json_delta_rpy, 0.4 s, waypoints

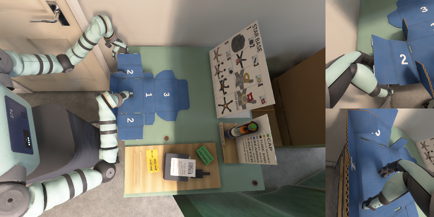R 452 85 18, -9 -5 -99, 88 47 -10, 70, tips 13 -3 105, 18 80 105, 3 80 105. L 501 310 78, -32 -32 -89, -92 -13 38, 50, tips 13 -8 104, 18 -70 105, 4 -70 106. Base. Camera 493 -245 930, 15 24 -96, 94 -33 7

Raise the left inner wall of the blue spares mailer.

{"right": {"position": {"x": -1.0, "y": -1.2, "z": -10.3}, "rotation": {"roll": -0.8, "pitch": 2.3, "yaw": 0.2}, "grip": 0.89, "thumb": {"thumb_x": -0.2, "thumb_y": 0.1, "thumb_z": 0.0}, "index": {"index_x": -0.5, "index_y": 0.2, "index_z": 1.0}, "middle": {"middle_x": 1.2, "middle_y": 4.1, "middle_z": 2.6}}, "left": {"position": {"x": 4.2, "y": -23.6, "z": 6.6}, "rotation": {"roll": -4.5, "pitch": -11.0, "yaw": -11.9}, "grip": 0.61, "thumb": {"thumb_x": 0.1, "thumb_y": -0.5, "thumb_z": -0.1}, "index": {"index_x": 0.3, "index_y": 0.1, "index_z": 0.0}, "middle": {"middle_x": -0.4, "middle_y": 0.3, "middle_z": -0.3}}}
